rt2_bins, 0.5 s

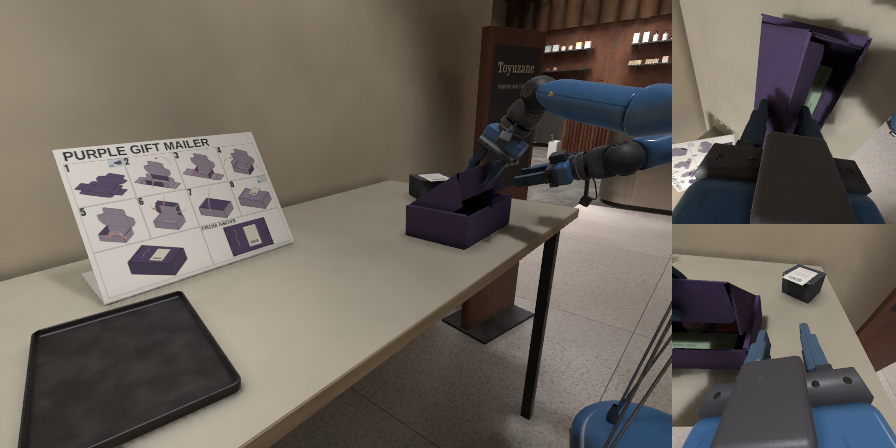R 438 -229 119, 92 -26 -30, -19 -95 24, 44. L 529 -87 143, 52 -11 -84, -83 17 -54, 43. Base. Camera 349 908 335, 49 -82 -31, -86 -50 -3

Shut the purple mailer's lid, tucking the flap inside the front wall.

0 157 86 131 71 178 122 135 119 130 107 121 95 129 140 128 128 128
